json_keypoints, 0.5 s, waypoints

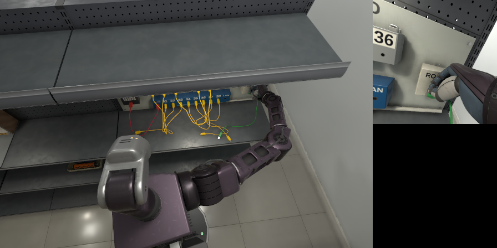R 518 -605 1205, 51 22 -83, 79 -50 35, 0, tips 16 35 103, 17 43 104, 4 45 105, -10 40 101, -23 42 92. Base. Camera -26 -81 2001, 48 -13 -87, -28 -96 -1
{"arm": {"points": [456.6, -631.6, 1304.0, 510.4, -599.5, 1201.2, 526.2, -609.6, 1208.3], "thumb": [16.4, 35.3, 102.8], "index": [17.4, 43.5, 103.9], "middle": [3.5, 44.9, 105.0], "ring": [-10.3, 40.1, 100.8], "little": [-23.5, 42.5, 92.2]}, "base": [0.0, 0.0, 0.000]}

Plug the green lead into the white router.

{"arm": {"points": [447.2, -632.8, 1295.2, 500.7, -600.4, 1192.3, 517.0, -610.8, 1199.5], "thumb": [15.4, 49.2, 96.7], "index": [17.1, 37.3, 101.4], "middle": [3.9, 40.0, 102.8], "ring": [-10.3, 40.2, 100.9], "little": [-23.5, 43.0, 92.1]}}
